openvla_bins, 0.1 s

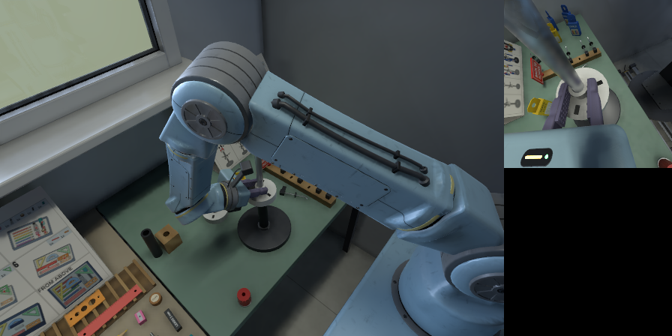R 24 55 738, 81 -9 57, 52 55 -65, 26. Base. Camera 738, -8 -72 -69

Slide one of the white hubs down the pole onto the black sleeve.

128 132 132 128 128 128 0 128 128 128
